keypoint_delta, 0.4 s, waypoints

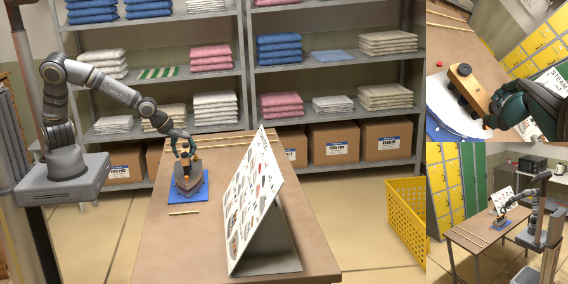R -159 580 1396, -2 100 -1, 99 3 11, 31, tips 13 18 104, 20 61 105, 6 61 105. Base. Camera 728, -3 36 93, 100 9 0

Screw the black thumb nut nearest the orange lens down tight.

R500493498534501467478499537t500501500i500500500m500500500 B500500500
